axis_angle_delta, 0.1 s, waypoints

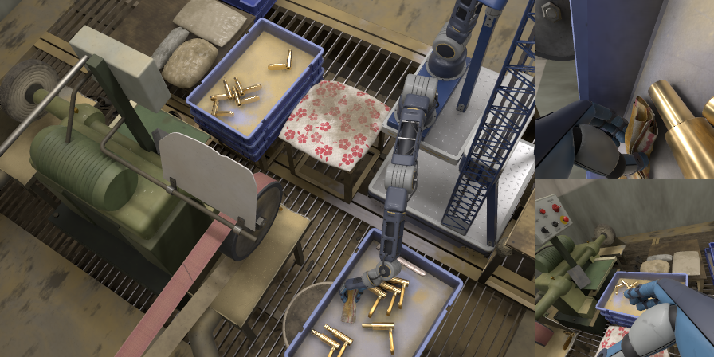R 548 -30 1014, -14 88 -45, 96 1 -28, 81, tips 13 -10 103, 18 89 104, 3 90 105, -11 90 102. L 72 865 506, -14 57 -81, -97 -26 -1, 25, tips 12 -21 105, 18 -58 106, 3 -58 105, -11 -58 102. Camera -182 1349 2620, 34 -31 -89, -83 -55 -12

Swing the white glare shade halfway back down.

right position: 0.1 0.0 0.0
left position: 0.1 -0.7 4.6; rotation: 0.98 -0.11 0.15 0.1; gripper: 8.1; thumb: 0.0 3.1 -0.2; index: 0.0 -2.9 -0.1; middle: 0.0 -3.1 0.0; ring: 0.0 -3.1 0.0
